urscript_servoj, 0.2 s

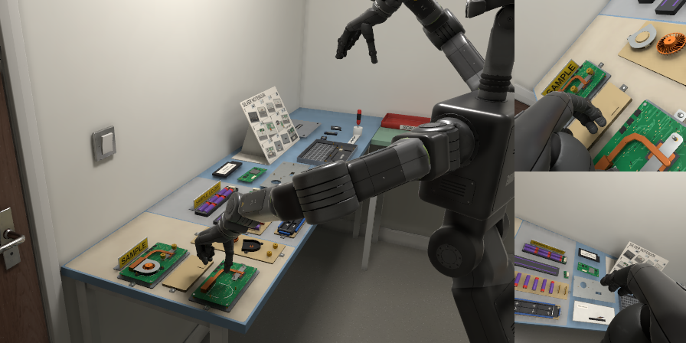R joints 128 15 -72 92 -88 108 -102, 369 7 551, 0 0 -100, 100 0 0, 96, tips 15 -12 123, 21 106 124, 4 106 125, -13 107 122, -28 104 102. L joints 77 87 -106 101 56 -29 42, 410 491 59, 0 0 -100, -100 -9 0, 52, tips 15 -14 124, 23 -82 125, 6 -80 126, -10 -41 61, -22 -40 56. Torso joints 388. Base. Camera -378 1147 725, 65 -66 -37, -70 -71 3
servoj([2.2368, 0.2560, -1.2541, 1.6083, -1.5367, 1.8894, -1.7815]) # right
rq_move(0) # right
set_thumb([0.015, -0.012, 0.123]) # right
set_index([0.021, 0.106, 0.124]) # right
set_middle([0.004, 0.106, 0.125]) # right
set_ring([-0.013, 0.107, 0.122]) # right
set_little([-0.028, 0.104, 0.102]) # right
servoj([1.3377, 1.5107, -1.8559, 1.7609, 0.9693, -0.5046, 0.7301]) # left
rq_move(116) # left
set_thumb([0.015, -0.014, 0.124]) # left
set_index([0.023, -0.082, 0.125]) # left
set_middle([0.006, -0.080, 0.126]) # left
set_ring([-0.010, -0.041, 0.061]) # left
set_little([-0.022, -0.040, 0.056]) # left
set_torso([0.388])
set_base([0.000, 0.000, 0.0000])

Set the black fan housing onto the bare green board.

servoj([1.3466, 1.4620, -1.8483, 1.7621, 1.1249, -0.4744, 0.4710]) # left
rq_move(73) # left
set_thumb([0.015, -0.005, 0.124]) # left
set_index([0.023, -0.089, 0.125]) # left
set_middle([0.006, -0.088, 0.125]) # left
set_ring([-0.010, -0.041, 0.063]) # left
set_little([-0.021, -0.040, 0.057]) # left
set_base([0.000, 0.000, -0.0001])
